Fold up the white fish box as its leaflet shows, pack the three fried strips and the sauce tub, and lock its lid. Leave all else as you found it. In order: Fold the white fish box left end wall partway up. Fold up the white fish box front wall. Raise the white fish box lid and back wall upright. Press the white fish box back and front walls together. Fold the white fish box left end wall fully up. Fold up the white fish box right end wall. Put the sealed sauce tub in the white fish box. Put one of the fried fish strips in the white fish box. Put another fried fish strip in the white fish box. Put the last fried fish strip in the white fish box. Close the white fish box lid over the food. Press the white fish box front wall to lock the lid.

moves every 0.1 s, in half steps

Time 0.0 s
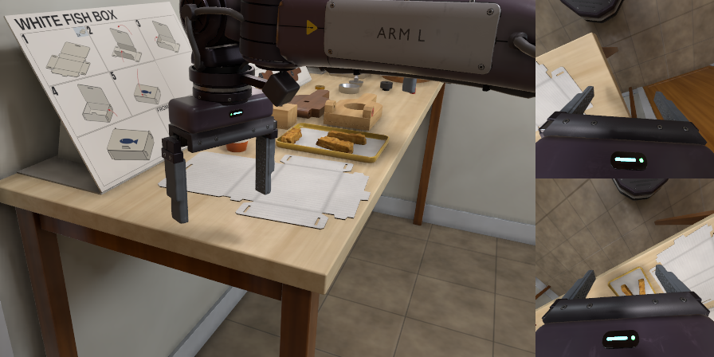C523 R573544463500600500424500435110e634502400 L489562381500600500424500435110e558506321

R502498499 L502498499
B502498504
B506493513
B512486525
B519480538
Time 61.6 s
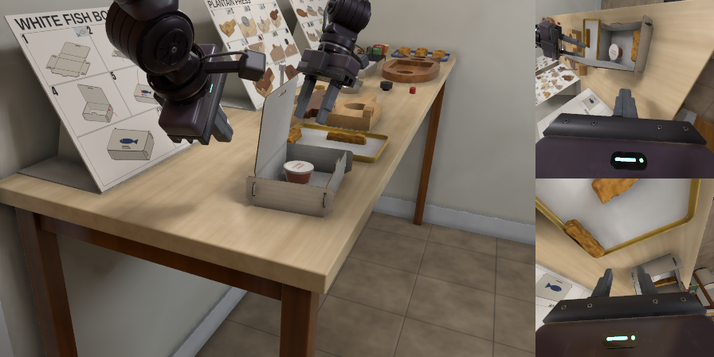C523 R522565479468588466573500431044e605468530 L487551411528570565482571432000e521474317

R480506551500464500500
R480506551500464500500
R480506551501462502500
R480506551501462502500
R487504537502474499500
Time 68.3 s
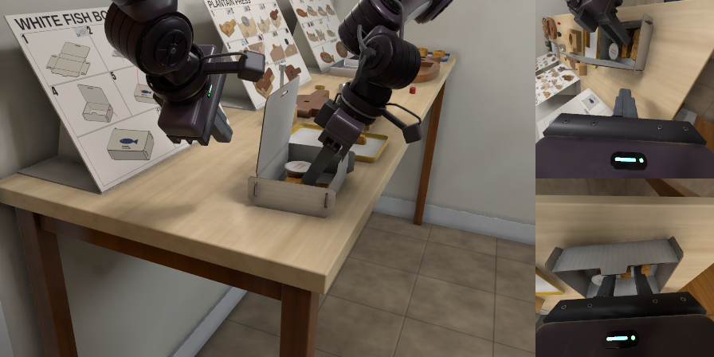C523 R520573431456588515468500405032e578506498 L487551411528570565482571432000e521474317

R514430505
R519444540501502502500
R526462577501506502512
R527480599502506499500e567478558
R528494606502506499500e542440588
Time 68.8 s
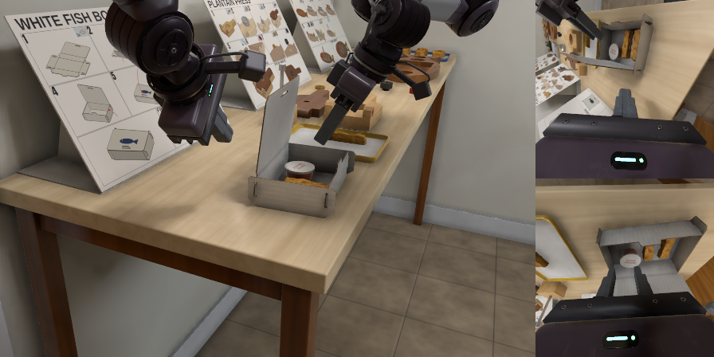C523 R526562448457589516465500406040e599512500 L487551410528570566482571432000e521474317

R529500605500506500500e523404610
R533502602e526384607
R539508601500502500500e541376591
R543512597e551378570
R546512597
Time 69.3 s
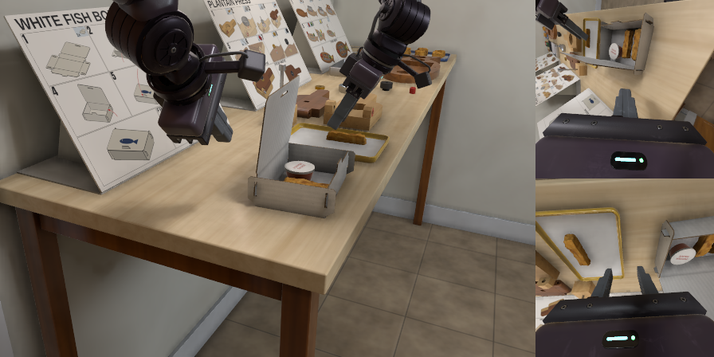C523 R536565475457589518462500407044e609482526 L487551411528570565482571432000e521474317

R546512597
R545512596
R539510588
R523506552
hold
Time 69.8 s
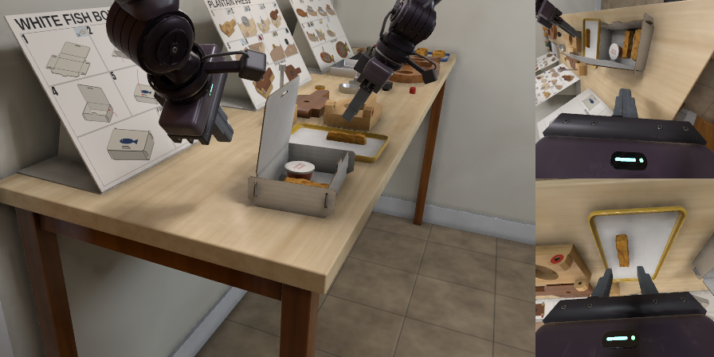C523 R545567496457589517462500407044e619459531 L488551411528570565482571432000e521474317

hold
hold
hold
hold
R505500496
hold
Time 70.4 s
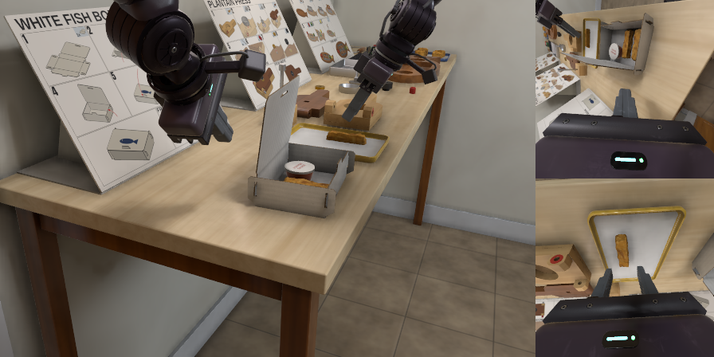C523 R545567496457588518462500407044e619459531 L487551411528570565482571432000e521474317

hold
R503506498
R510536497
R515564497
R512548496
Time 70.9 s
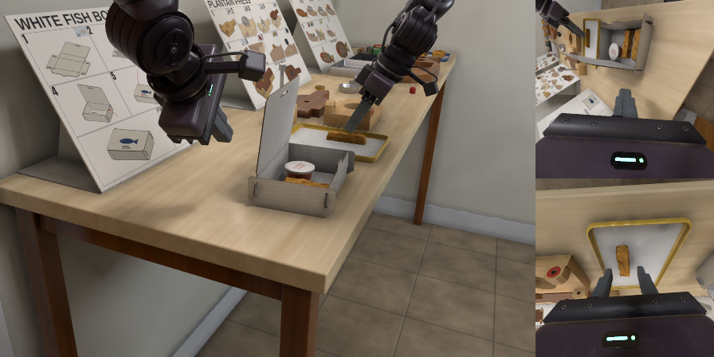C523 R547575495457589518462500407044e619464530 L487551411528570565482571432000e521474317

R506516498
hold
R503498498501502502476
hold
R503498498500500500500
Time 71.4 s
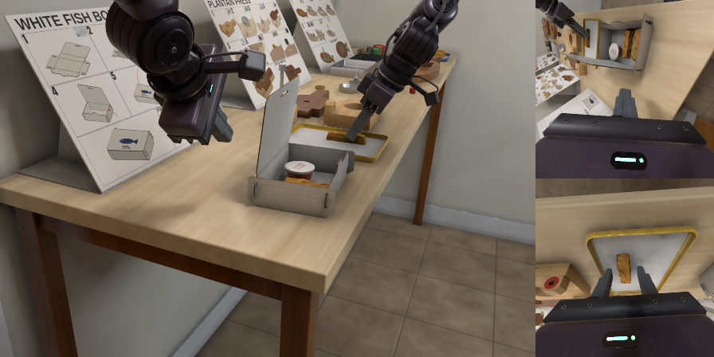C523 R547577495456588518462500408044e619466530 L487551411528570565482571432000e521474317

hold
hold
hold
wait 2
R500500497500500500494
hold
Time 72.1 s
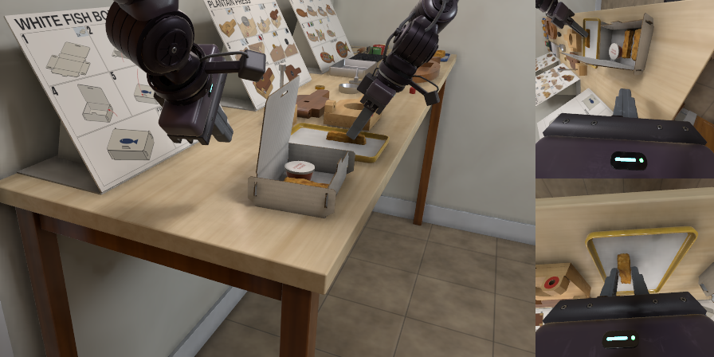C523 R547577495457588518462500408024e618466530 L487551411528570565482571432000e521474317

hold
hold
R499456491
R493420480
R479430451
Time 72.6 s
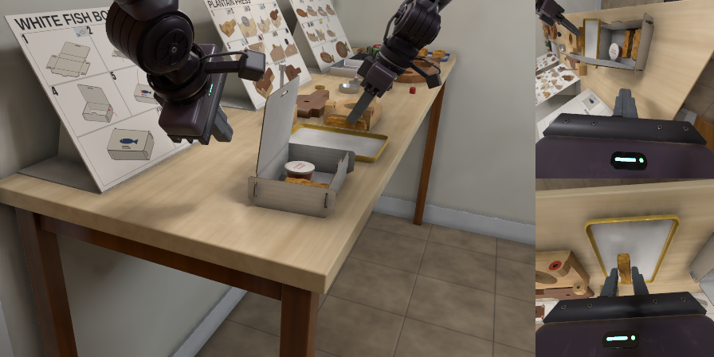C523 R546569493457588518462500408024e619460531 L487551411528570565482571432000e521474317

R468460422
R459480406
R455488404
R457492403e435620455
R459492403
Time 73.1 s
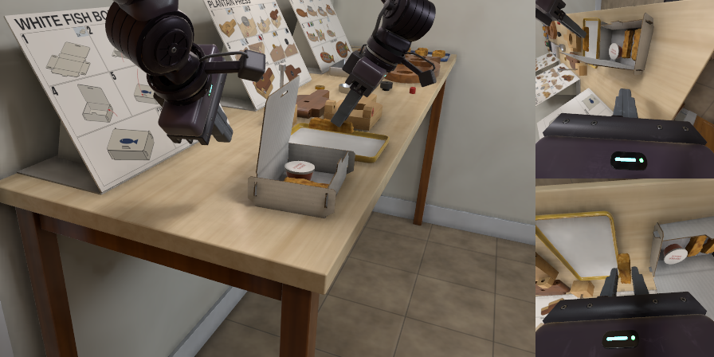C523 R534562467456588518462500408024e608484525 L487551411528570565482571432000e521474317

R461492402500498500500
R464496403500496500500
R465500401502494499500e487614381
R467502400502494499500e486586392
R471508402500494500500e458546422
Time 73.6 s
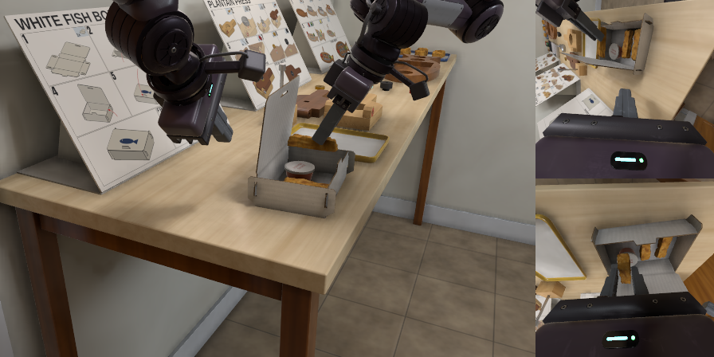C523 R524562443457589516465500406024e600515496 L487551411528570565482571432000e521474317

R471516412501494502500e430514455
R480540443498496501500
R495560479
R502546503
hold
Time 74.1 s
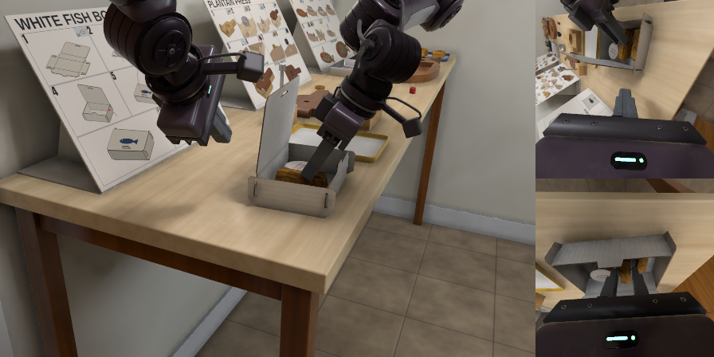C523 R519573430455588515467500405024e581510496 L487551411528570565482571432000e521474317

hold
hold
R503500500
hold
R501500502502500499510
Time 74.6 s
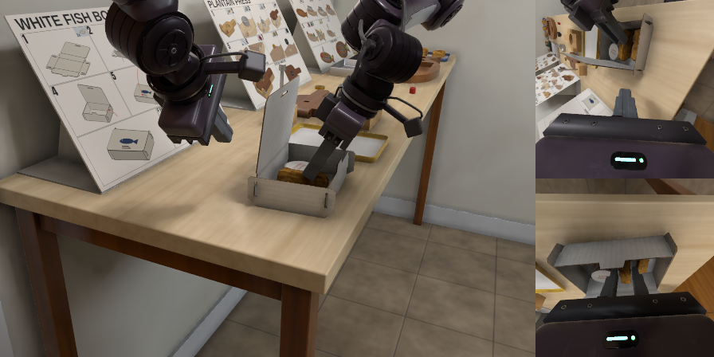C523 R520573431456588515468500405024e582509497 L487551411528570565482571432000e521474317

R501500502500500500508
hold
hold
hold
hold
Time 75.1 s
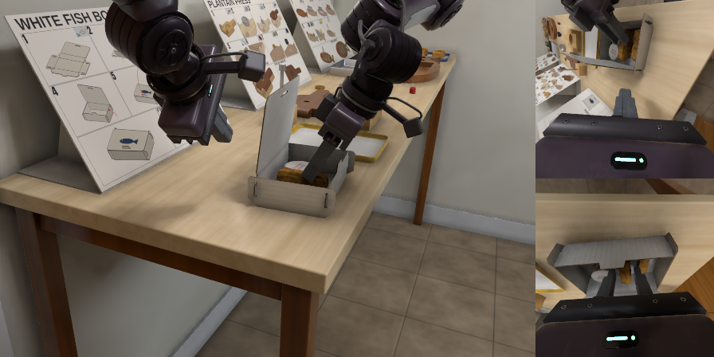C523 R520573431456588515468500405032e582509497 L487551411528570565482571432000e521474317

R509478496
R525444490501498502500
R549442489502500503513
R574474486503502508500
R573512481504500509518e466476525 L509498519
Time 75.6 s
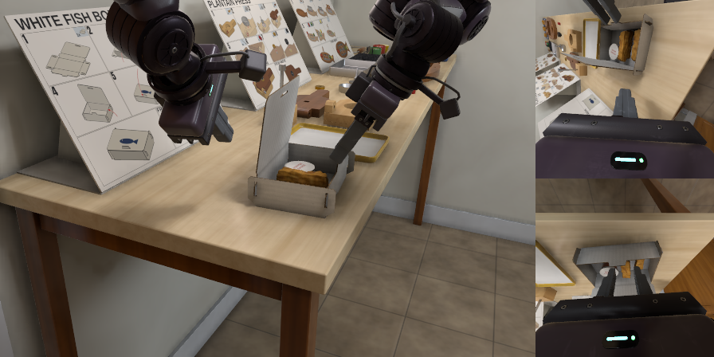C523 R532564427452587516468500405032e593516493 L488551411527570566482571432000e521474317

R549546489503500508500e416456524 L516498553
R519564499e400446519 L525494576
R493564510501500502500e412444512 L533488580
R485546511e443460507 L542480571
R495520506e478482504 L550470562
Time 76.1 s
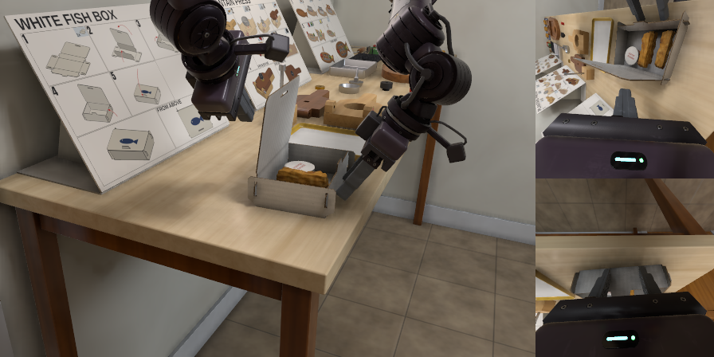C523 R533578427450585517468500405050e572503497 L494549428528570565482571432000e519476325

R503504500e496494501 L545470544
Re500496500 L523484521
hold
L499500498
hold
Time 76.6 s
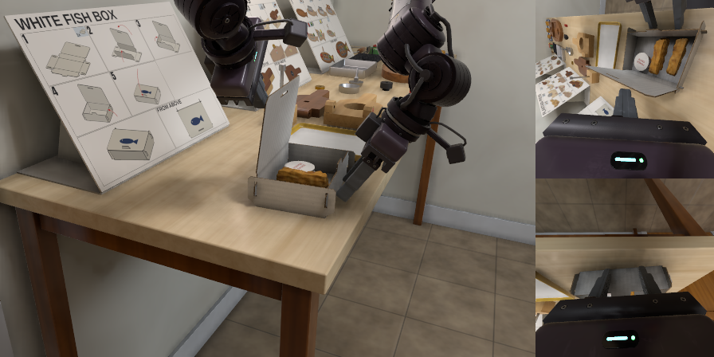C523 R533578427450585517468500405050e571502498 L500545434528570565482571432000e519477326

hold
hold
R504498502 L504496499
hold
R501498502
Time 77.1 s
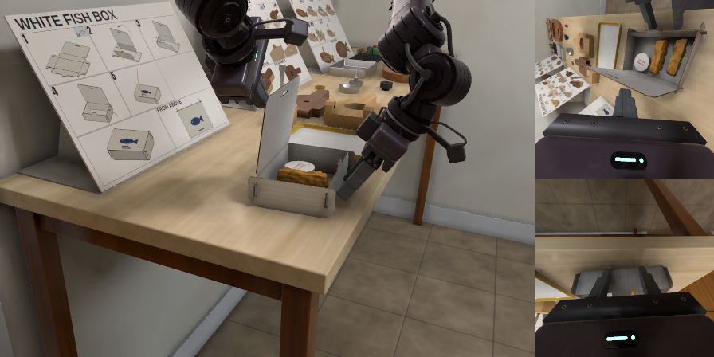C523 R534578428450585517468500405050e571502498 L500545434528570565482571432000e519477326

hold
hold
L541508488
L576518475
L585538470
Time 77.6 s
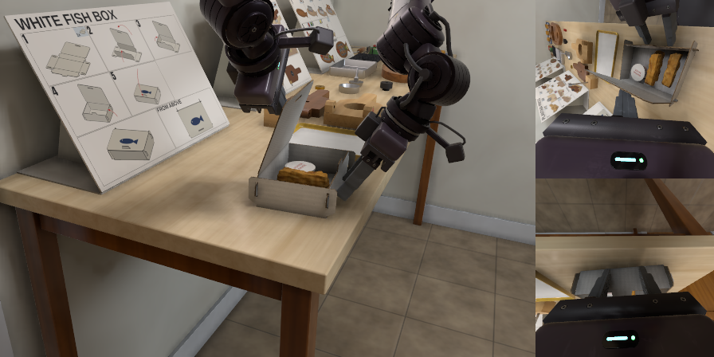C523 R533578428450585517468500405050e571502498 L510548431527570566482571432000e522479321

L573554474
L553566481
L532564489
L515554497
L509542499e499510513
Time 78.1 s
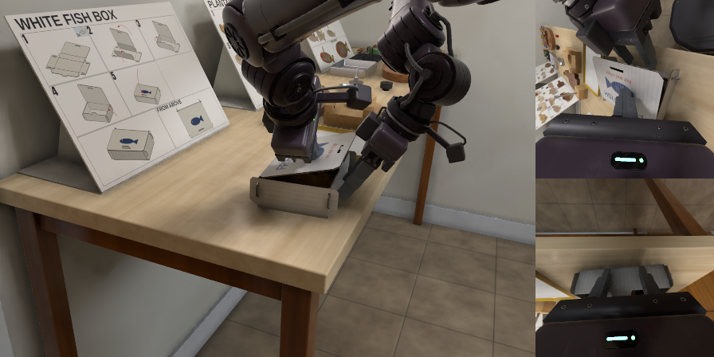C523 R533578428450585517468500405050e571502498 L520564427528570566482571432000e527487317

L521528495
L532518489
L527514490
L512512496
L504510499
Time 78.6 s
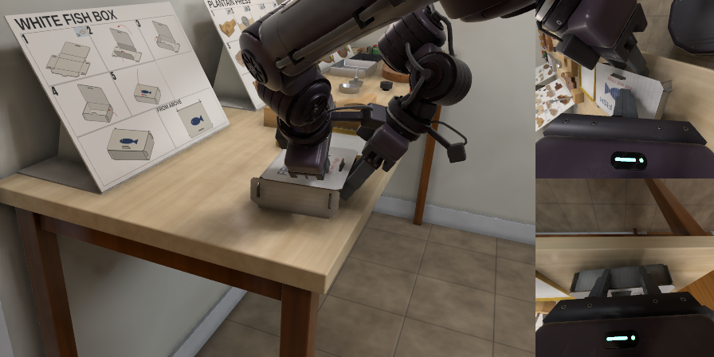C523 R534578427450585517468500405050e571502498 L524568426527570566482571432000e529488315

hold
L504506499
hold
R505496504 L500502497497500500523
R528482512500496500500 L481478491
R549468524500488497500 L461454481
R543466543500482497500 L461448464
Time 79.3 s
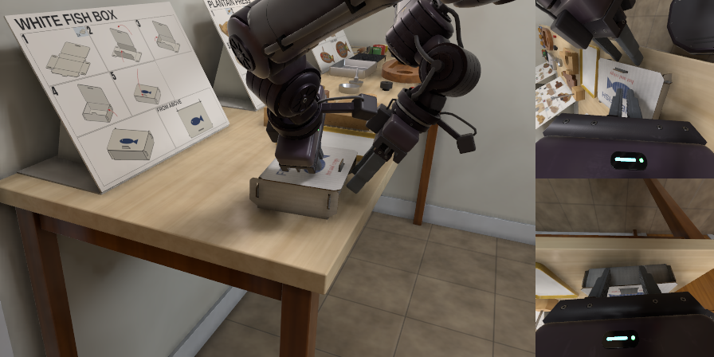C523 R539575430450585515472500404050e574500503 L520564424527571565482571431014e528486314

R528472559500478497500e470398564 L474462444
R518478566499478496500e460370561 L477470435500500500517
R515480565499480496500e468364548 L479472434
R515480565499480496500e485370538 L481472437
R520480565499480496500e533402548 L488478457
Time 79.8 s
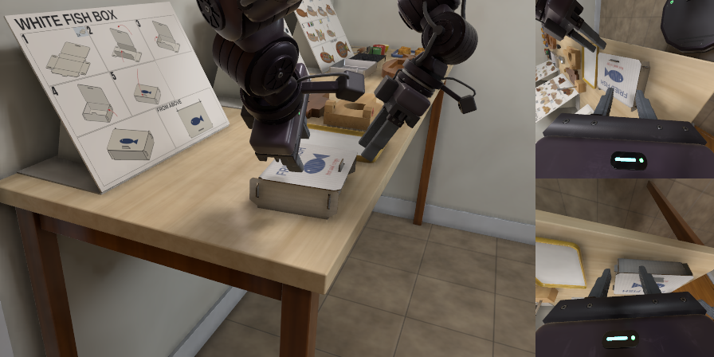C523 R544568447451587504492500400050e566467516 L512555407527571565482570431040e532477302

R520482562499480496500e603450571 L499490481
R518482559499482496500e641478571
R513486545500486500500e608486543
Re549496516
R500500503
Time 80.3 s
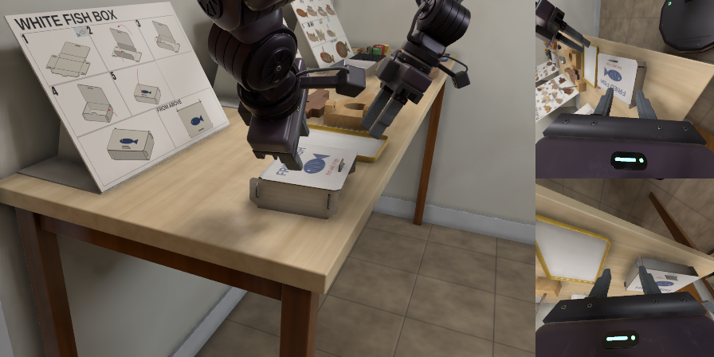C523 R548564459453588497506500400050e591460529 L513553405527571565482570431040e532477301

R499500498502500499500
hold
hold
hold
hold
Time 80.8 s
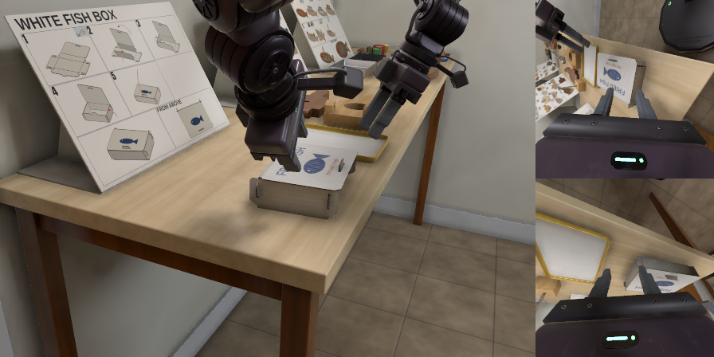C523 R547564459453588497506500400050e591460529 L512554405527571565482570431040e532477301

hold
R504502499
hold
hold
hold
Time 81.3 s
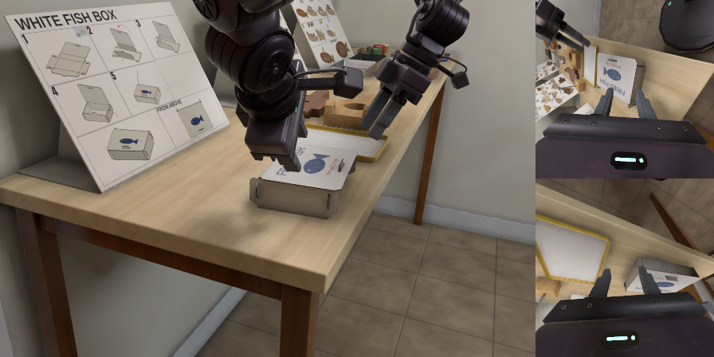C523 R548564459453588498506500400050e591460529 L512554405527571565482570431040e532477301

hold
hold
hold
hold
hold
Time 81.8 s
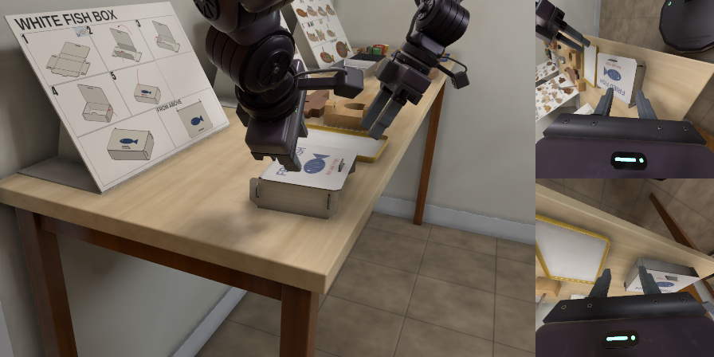C523 R548564459453588497506500400050e591460529 L512554405527571565482570431040e532477301

done
